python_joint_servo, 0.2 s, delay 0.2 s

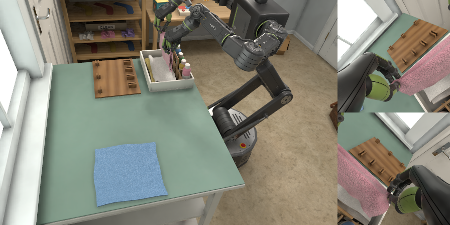R joints 93 35 -74 111 64 -89 62, 498 -82 1024, 2 0 -100, 98 18 2, 0, tips 16 42 122, 23 59 125, 5 55 124, -10 43 56, -22 42 51. L joints 100 44 -84 113 69 -81 61, 500 125 1025, 2 0 -100, -99 16 -2, 2, tips 17 -42 122, 24 -59 125, 6 -59 125, -10 -43 56, -22 -42 51. Torso joints 362. Base. Camera 803 1168 1682, -21 -68 -70, -97 23 7
right.servo_j([1.615, 0.608, -1.293, 1.931, 1.112, -1.547, 1.085])
right.gripper.move(0.000)
right.move_thumb(0.016, 0.042, 0.122)
right.move_index(0.023, 0.059, 0.125)
right.move_middle(0.005, 0.055, 0.124)
right.move_ring(-0.010, 0.043, 0.056)
right.move_little(-0.022, 0.042, 0.051)
left.servo_j([1.753, 0.761, -1.458, 1.967, 1.204, -1.411, 1.067])
left.gripper.move(0.002)
left.move_thumb(0.017, -0.042, 0.122)
left.move_index(0.024, -0.059, 0.125)
left.move_middle(0.006, -0.059, 0.125)
left.move_ring(-0.010, -0.043, 0.056)
left.move_little(-0.022, -0.042, 0.051)
torso.move(0.362)
base.move(0.000, 0.000, 0.000)

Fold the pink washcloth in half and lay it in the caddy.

right.servo_j([1.616, 0.607, -1.293, 1.931, 1.111, -1.548, 1.085])
right.move_thumb(0.019, 0.063, 0.112)
right.move_index(0.021, 0.045, 0.120)
right.move_middle(0.005, 0.045, 0.119)
right.move_little(-0.021, 0.041, 0.051)
left.servo_j([1.753, 0.763, -1.457, 1.967, 1.204, -1.410, 1.066])
left.gripper.move(0.000)
left.move_thumb(0.018, -0.063, 0.112)
left.move_index(0.022, -0.046, 0.120)
left.move_middle(0.005, -0.046, 0.119)
left.move_ring(-0.011, -0.043, 0.056)
base.move(0.000, -0.011, 0.000)
